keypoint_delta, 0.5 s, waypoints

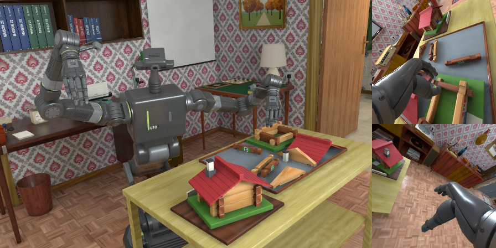R -384 237 1119, 0 100 0, 38 0 -93, 96, tips 15 -12 123, 21 106 124, 4 106 125, -13 107 122, -28 104 102. L 380 518 1526, -3 100 -5, 24 5 97, 30, tips 15 -24 125, 23 -69 125, 6 -69 126, -10 -40 66, -22 -39 60. Base. Camera 1445, -2 31 95, 100 7 0

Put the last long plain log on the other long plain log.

R500500500500500499500500499 L474500421523500492472501523t500500500i500500500m500500500r500500500l500500500 B500500500
